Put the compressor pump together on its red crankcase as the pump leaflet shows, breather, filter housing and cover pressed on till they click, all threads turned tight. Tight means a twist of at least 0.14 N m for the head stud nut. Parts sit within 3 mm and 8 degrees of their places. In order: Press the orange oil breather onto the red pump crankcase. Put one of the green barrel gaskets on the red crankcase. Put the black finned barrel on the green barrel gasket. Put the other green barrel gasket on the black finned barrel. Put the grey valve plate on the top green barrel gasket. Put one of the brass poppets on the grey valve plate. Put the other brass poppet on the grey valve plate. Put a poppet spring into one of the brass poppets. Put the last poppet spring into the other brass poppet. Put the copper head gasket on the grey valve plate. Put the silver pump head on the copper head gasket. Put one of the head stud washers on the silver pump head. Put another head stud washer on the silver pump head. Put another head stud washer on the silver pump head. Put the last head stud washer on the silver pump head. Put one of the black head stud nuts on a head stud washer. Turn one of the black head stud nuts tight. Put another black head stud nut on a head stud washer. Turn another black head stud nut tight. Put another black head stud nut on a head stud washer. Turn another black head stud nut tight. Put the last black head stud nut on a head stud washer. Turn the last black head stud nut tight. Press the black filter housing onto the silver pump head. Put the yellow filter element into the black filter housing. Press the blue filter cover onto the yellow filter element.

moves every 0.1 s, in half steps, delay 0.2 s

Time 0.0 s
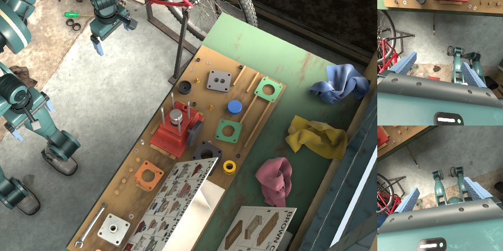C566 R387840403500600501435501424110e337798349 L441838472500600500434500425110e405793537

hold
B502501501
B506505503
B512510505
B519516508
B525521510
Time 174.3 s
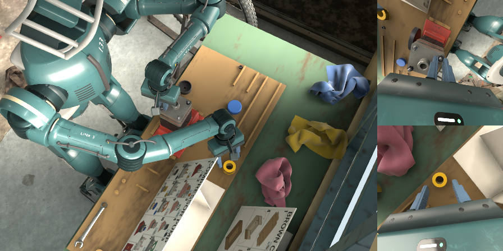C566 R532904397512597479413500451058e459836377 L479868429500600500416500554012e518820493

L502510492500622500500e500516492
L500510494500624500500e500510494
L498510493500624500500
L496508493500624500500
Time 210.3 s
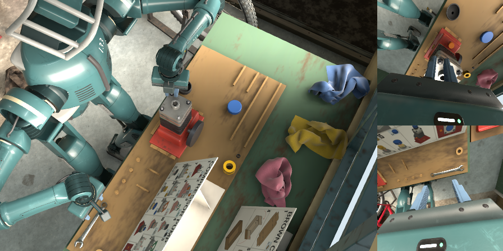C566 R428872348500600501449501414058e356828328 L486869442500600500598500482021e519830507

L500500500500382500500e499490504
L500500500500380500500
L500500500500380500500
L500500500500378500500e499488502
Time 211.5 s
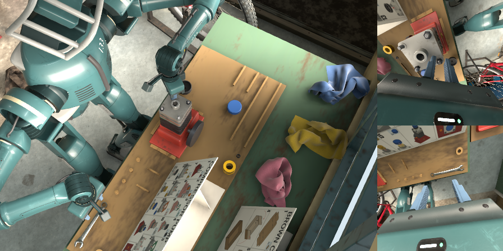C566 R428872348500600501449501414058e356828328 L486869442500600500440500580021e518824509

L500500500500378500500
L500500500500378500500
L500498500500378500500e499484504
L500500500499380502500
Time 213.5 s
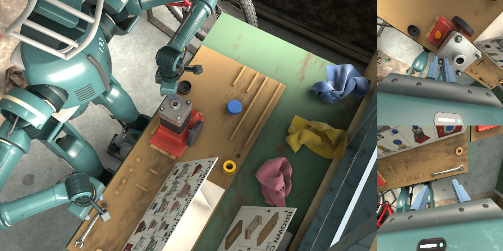C566 R428872348500600501449501414058e356828328 L486869441500600500465500406012e518818509

L499500502500622500500
L499500502500620500500e499506496
L499500502500622500500
L499500502500622500500
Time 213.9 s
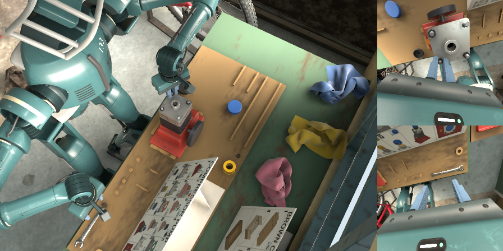C566 R428872348500600501449501414058e356828328 L486869441500600499406500466012e518821509

L499500502500622500500
L499498502500624500500
L499498502501620498500e500506494
L499498502501620498500
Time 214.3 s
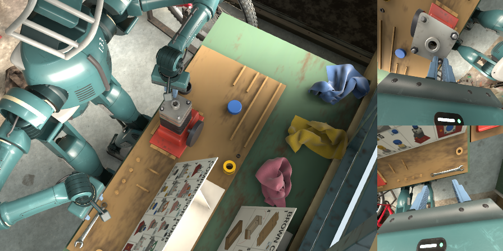C566 R428872348500600501449501414058e356828328 L486869441500600499414500550012e518824509

L499498502500622500500
L499498502500622500500
L499498502500622500500e500504500
L499498502500622500500
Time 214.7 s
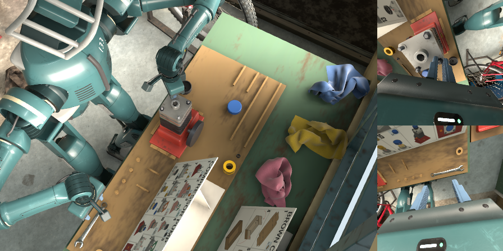C566 R428872348500600501449501414058e356827328 L486869441500600500482500598012e518826508

L499498502500622500500
L499498502500620500500
L499498502500622500500
L499498502500620500500
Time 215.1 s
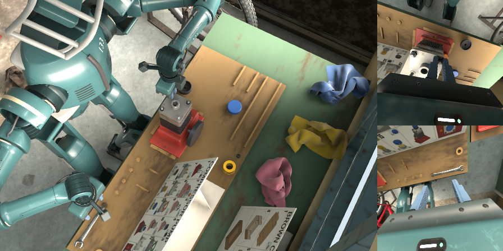C566 R428872348500600501449501414058e356827328 L486869441500600500564500577012e519827508

L499498502500620500500e501504498
L499498502500614500510
L499498502500570500509
L498498501500514500500
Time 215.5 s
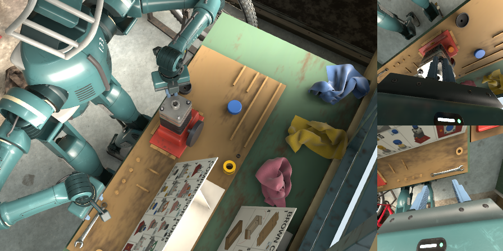C566 R428872348500600501449501414058e356828328 L486869442500600500600500502012e519829508

L500500500500452500500
L500500500500406500500
L500500500500384500500e499490502
L500500500500380500500
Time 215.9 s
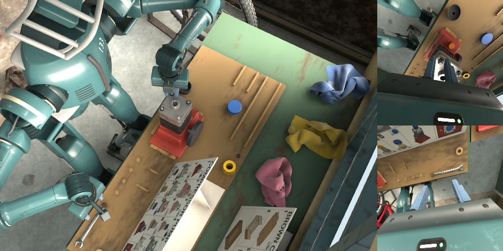C566 R428872348500600501449501414058e356828328 L486869442500600500600500505021e519829508

L500500500500378500500
L500500500500378500500e499488502
L500500500500378500500
L500500500500378500500
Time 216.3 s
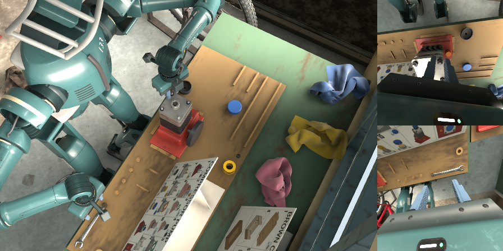C566 R428872348500600501449501414058e356827328 L486869442500600500561500579021e518827508

L500500500500378500500e498486499
L500500500500380500500
L502498499500378500500
L502498501500378500500
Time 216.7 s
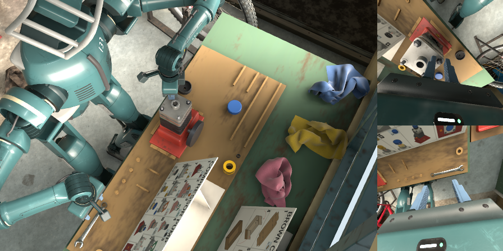C566 R428872348500600501449501414058e356828328 L486869442500600500479500598021e518824508

L500500500500380500500e499486502
L498502499500380500500
L500500500500378500500
L500500500499378502500
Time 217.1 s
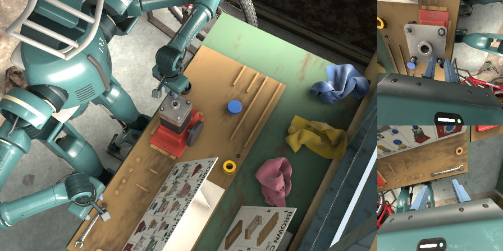C566 R428872348500600501449501414058e356827328 L486869442500600500412501548021e518822509

L500498500499378502500e498486506
L500500500500380500500
L500500500500380500500
L500500500500378500500e498486501
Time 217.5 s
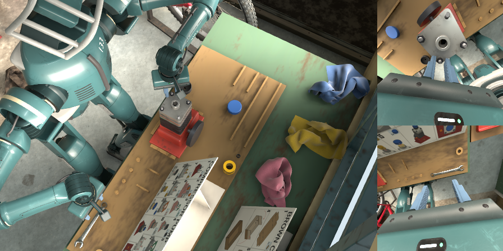C566 R428872348500600501449501414058e356827328 L486869442500600500407500463021e518820509

L500500500500378500500
L500500500500378500500
L500500500500378500500
L500500500500388500479e498484501
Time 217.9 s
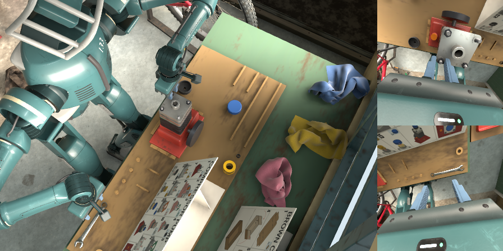C566 R428872348500600501449501414058e356828328 L486869442500600500468500405021e518817509

L500500500500430500500
L500500500500478500500
hold
hold
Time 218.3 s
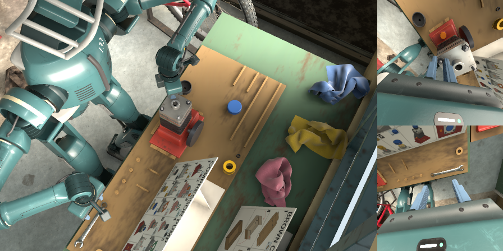C566 R428872348500600501449501414058e356828328 L486869441500600500530500405012e517815509

hold
hold
L499500502500550500500
L499500502500598500500
L499500502500620500500
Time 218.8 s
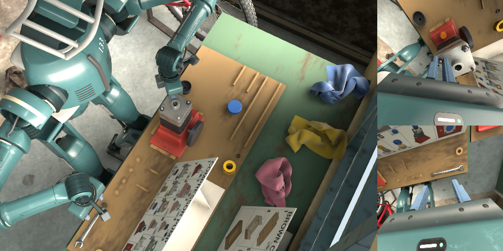C566 R428872348500600501449501414058e356828328 L486869441500600500526500404012e517816509

L499500502500620500500e502510501
L499500502500620500500
L499500502500620500500
L499500502500620500500
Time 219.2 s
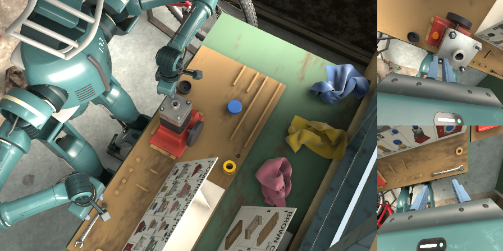C566 R428872348500600501449501414058e356827328 L486869442500600500445500416012e518818509

L499500502500620500500
L499500502500622500500e499508496
L499500502500622500500
L499500502500620500500
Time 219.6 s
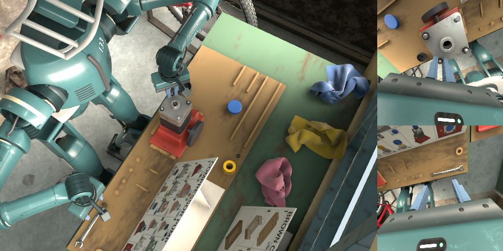C566 R428872348500600501449501414058e356827328 L486869442500600499401500487012e518821509

L499500502500620500500
L499500502501622498500e501504498
L499500502501620498500
L499500502500620500500
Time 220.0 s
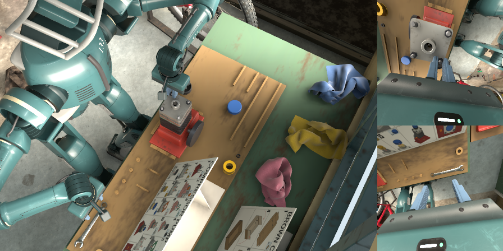C566 R428872348500600501449501414058e356828328 L486869442500600499425500567012e518824509

L498498501500622500500
L498498501500622500500
L498498501500620500500
L498498501500620500500
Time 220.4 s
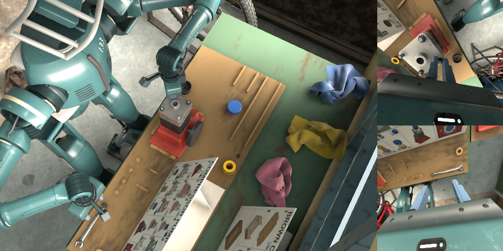C566 R428872348500600501449501414058e356827328 L486869441500600499503501600012e518826508

L499498502500620500500e500506500
L499498502500622500500
L499498502500622500500
L499498502500622500500
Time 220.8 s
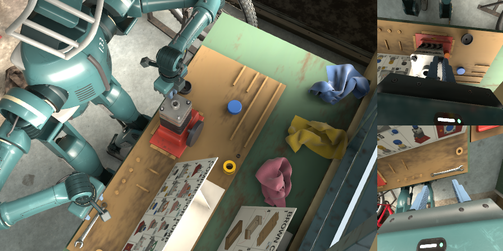C566 R428872348500600501449501414058e356827328 L486869441500600500577500563012e519828508

L499498502500614500500e499502496
L499498502500576500500
hold
L498498499
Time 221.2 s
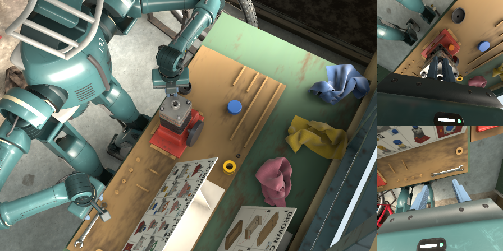C566 R428872348500600501449501414058e356828328 L486869442500600500599500488013e519829508

L498498499500502500500
L498498499500502500512
hold
hold
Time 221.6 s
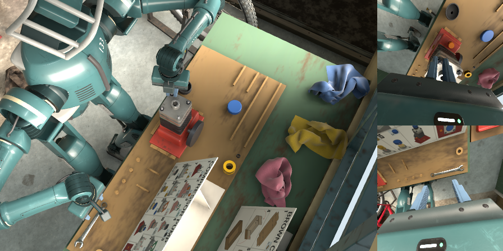C566 R428872348500600501449501414058e356828328 L486869442500600500598500483016e519829508

hold
L500500500500498500500
L500490500500484500500
L500476500500472500500
L503464497500478500500
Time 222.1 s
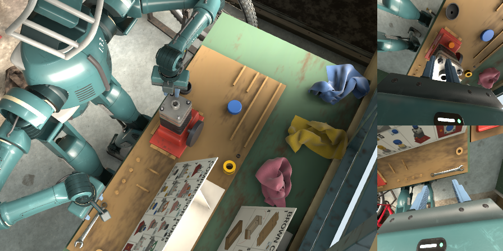C566 R428872348500600501449501414058e356828328 L486869442500600500599500484025e519829507

L508458494
L527462481
L548474467500496500500e500480485
L573494451500478500500e499472483
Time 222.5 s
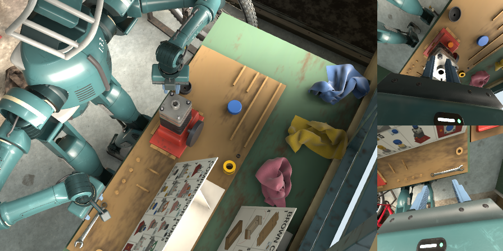C566 R428872348500600501449501414058e356828328 L487861441500600500600500496025e519825506

L594512439501458498500e500482473
L602530435501442498500e501502463
L602544435501430498500e501512456
L598556440499422498500
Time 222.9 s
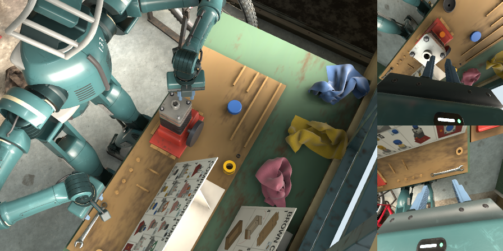C566 R428872348500600501449501414058e356827328 L503861430500600500599500516025e519822500

L593566443499418498500
L588578445499414498500
L582586450499414498500
L574594456499418498500
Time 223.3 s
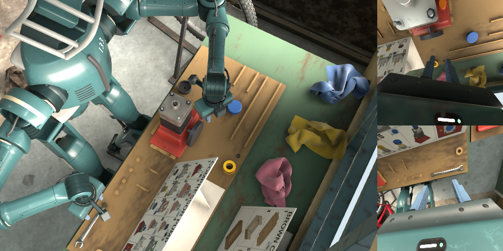C566 R428872348500600501449501414058e356828328 L523872417500600500575500566025e518827490

L566602462499424498500
L553610470501434498500
L540608479501448498500
L525592487499468498500
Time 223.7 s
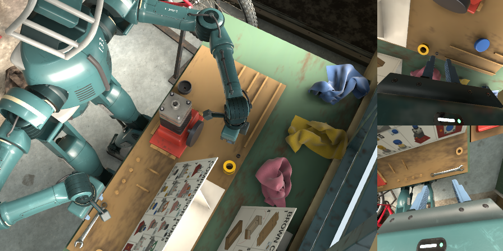C566 R428872348500600501449501414058e356828328 L538892409500600500528500596025e515837479

L511568493
L503538497498496499500
L500514500
hold
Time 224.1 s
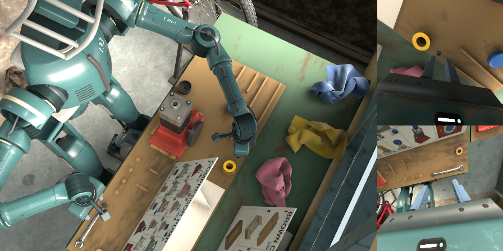C566 R428872348500600501449501414058e356828328 L542909406500600500509500600025e513844474

hold
L501524496500496500500
L502546494500494500500
L499548496500496500500
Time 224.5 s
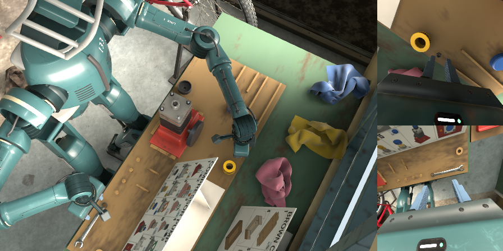C566 R428872348500600501449501414058e356828328 L542910406500600500508500600025e512845474

L501534498498498499500
L500518500
hold
hold
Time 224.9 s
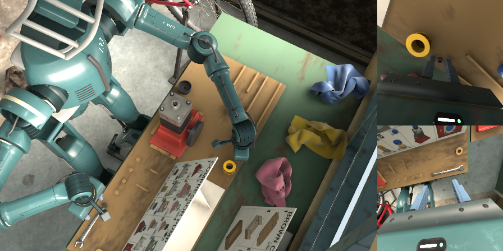C566 R428872348500600501449501414058e356828328 L543918405500600499505501600025e511849472

L500500500500500500475
hold
hold
hold
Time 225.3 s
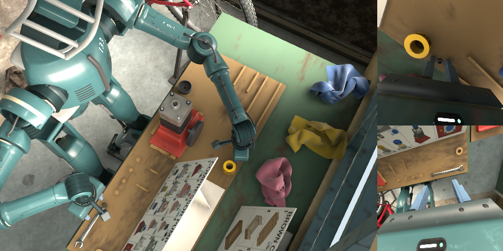C566 R428872348500600501449501414058e356828328 L543919405500600499505501600019e511849472

hold
hold
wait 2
L500472500500490500500
L498442499500478500500
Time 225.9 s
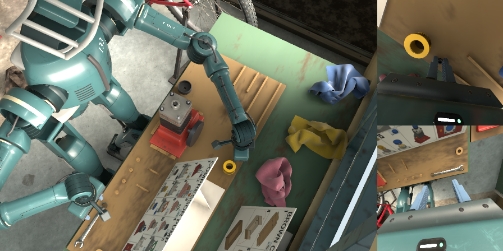C566 R428872348500600501449501414058e356828328 L543919405500600499505501600012e511849472

L494412498500452500500e516454515
L487400500500430500500e518446516
L479400502500418500500
L470410503499414502500
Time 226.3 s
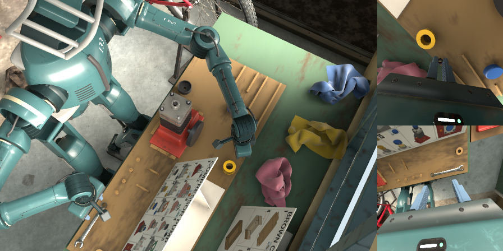C566 R428872348500600501449501414058e356827328 L541903405500600499474501597012e514841475

L465420506501412502500
L462428507501412502500
L455434509499410502500
L450438512500410500500e507474519
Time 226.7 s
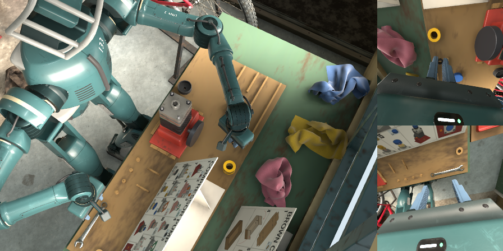C566 R428872348500600501449501414058e356828328 L534885406500600499423501564012e516835479

L446444513502412501500e505474518
L443448514501412502500e504478514
L438452517499410502500e504482514
L435454520499410502500
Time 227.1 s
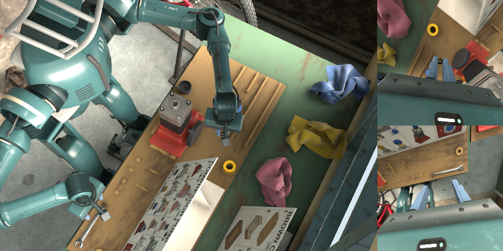C566 R428872348500600501449501414058e356828328 L523873409500600499400500506012e517830483

L428458524499410502500e503478518
L419462525499412502500e502464520
L412468527501418502500e501462517
L414478528501428502500
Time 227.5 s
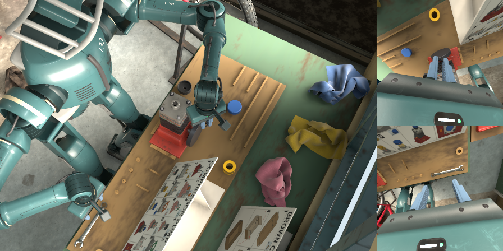C566 R428872348500600501449501414058e356827328 L508864414501600499417500445012e518825487

L432492523501448502500
L455504516499468502500
L477506508499484502500
hold
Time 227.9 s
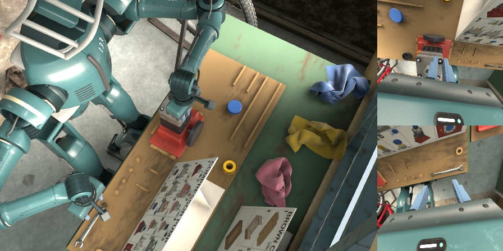C566 R428872348500600501449501414058e356828328 L494862419500600499444499417012e518822489

hold
hold
L495512503502500501500
L490522505504500501500
L492526506
